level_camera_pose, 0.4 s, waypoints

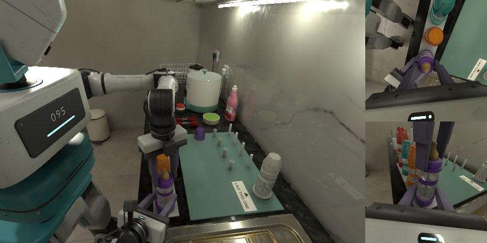R -44 532 402, 34 35 87, 93 0 -36, 53. L -45 444 402, 0 100 -1, 83 1 56, 55. Base. Camera 589, 1 51 86, 100 -3 0
R489633351534535587593500464053 L489611351500600499583501556055 B500500500

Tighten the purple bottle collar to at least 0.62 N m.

R489633351532536588594500466044 L489611351500600500583500556070
